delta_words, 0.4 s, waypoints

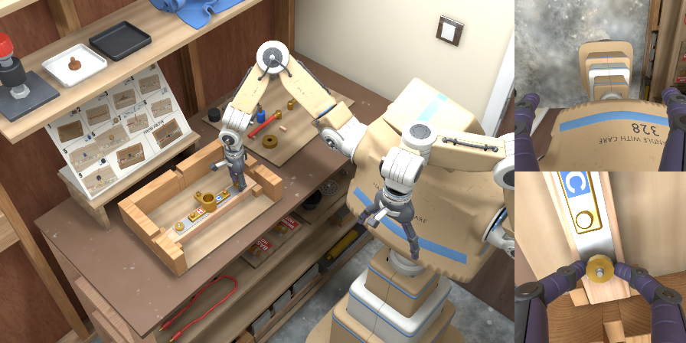R -125 1375 1208, 0 100 0, -45 0 89, 26, tips 0 -22 146, 0 21 147. L 256 1051 748, 0 100 0, -72 0 70, 126, tips 0 75 146, 0 -74 147. Base. Camera 1446, -3 74 68, 100 4 0

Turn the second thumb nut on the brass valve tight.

R left 1 cw 2 close 19t500517494i500478492 L tipaway 0 B500500500
